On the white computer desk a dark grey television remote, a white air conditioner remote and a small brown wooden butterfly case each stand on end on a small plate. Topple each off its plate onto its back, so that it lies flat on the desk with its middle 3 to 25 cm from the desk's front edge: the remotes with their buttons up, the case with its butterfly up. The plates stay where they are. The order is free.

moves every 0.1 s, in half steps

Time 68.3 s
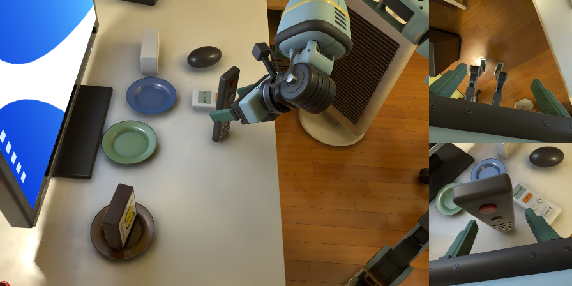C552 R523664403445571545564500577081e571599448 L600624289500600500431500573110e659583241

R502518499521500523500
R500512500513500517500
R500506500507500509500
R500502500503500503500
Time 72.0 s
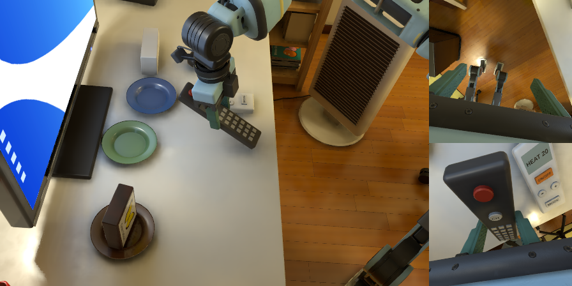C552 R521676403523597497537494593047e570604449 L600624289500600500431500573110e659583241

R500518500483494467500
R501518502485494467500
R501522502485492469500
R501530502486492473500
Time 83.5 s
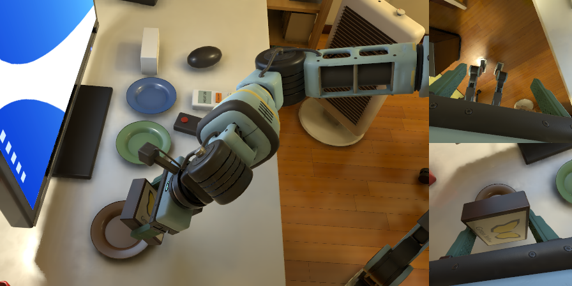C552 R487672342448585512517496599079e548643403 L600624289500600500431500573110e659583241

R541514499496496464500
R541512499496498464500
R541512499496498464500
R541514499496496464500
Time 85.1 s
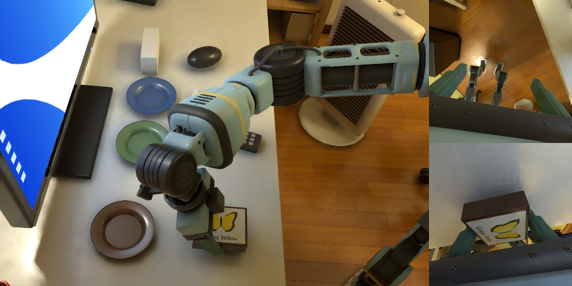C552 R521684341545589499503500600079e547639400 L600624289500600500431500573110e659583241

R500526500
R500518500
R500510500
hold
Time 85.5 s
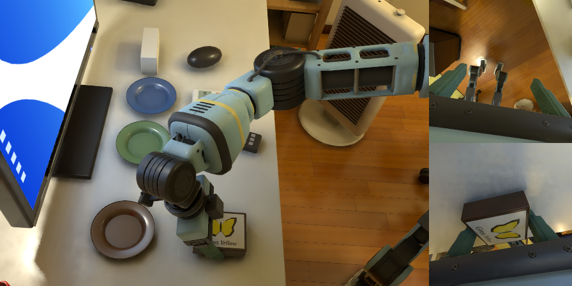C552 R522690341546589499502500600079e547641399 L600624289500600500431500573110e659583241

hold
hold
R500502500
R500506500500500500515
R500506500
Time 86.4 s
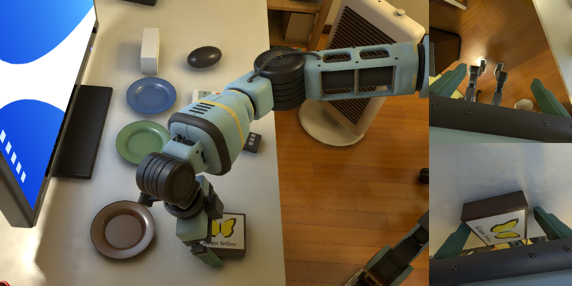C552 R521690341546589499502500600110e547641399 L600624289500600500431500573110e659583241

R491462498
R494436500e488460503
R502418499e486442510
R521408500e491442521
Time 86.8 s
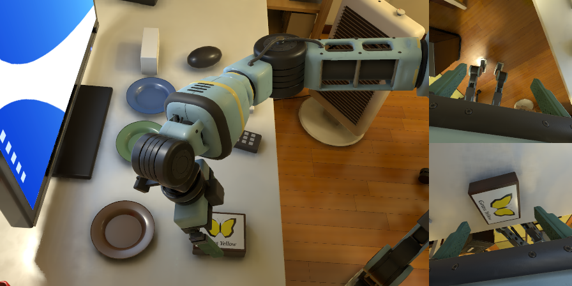C552 R521675341546589499502500600110e545634400 L600624289500600500431500573110e659583241

R539410499e494450524
R541424499e498460523
R531444500e497466513
R516468500
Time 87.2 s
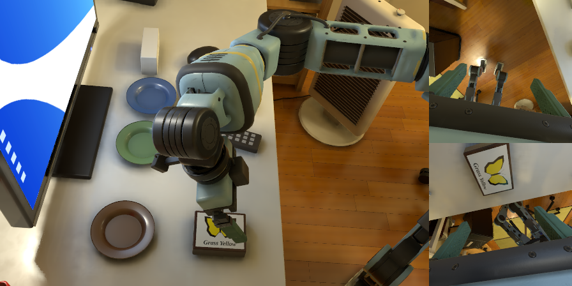C552 R529660341546589499502500600110e545624405 L600624289500600500431500573110e659583241

hold
hold
hold
hold
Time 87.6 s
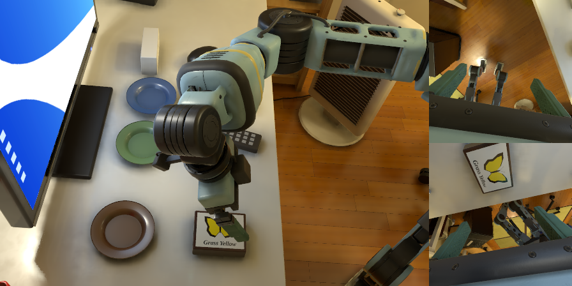C552 R529659341546589499502500600110e545623405 L600624289500600500431500573110e659583241

hold
hold
hold
hold
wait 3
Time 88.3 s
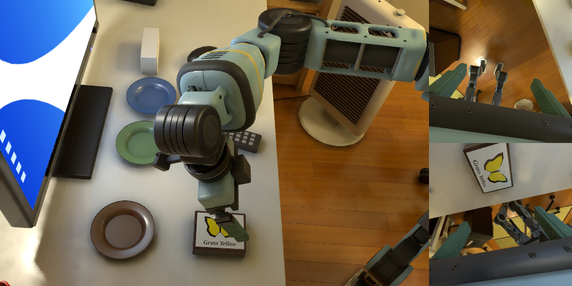C552 R529659341546589499502500600110e545623405 L600624289500600500431500573110e659583241

hold
hold
hold
hold
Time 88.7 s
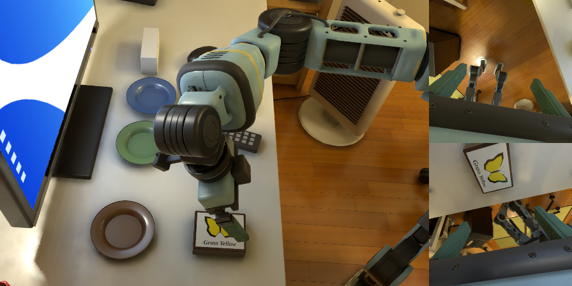C552 R529659341546589499502500600110e545623405 L600624289500600500431500573110e659583241

done
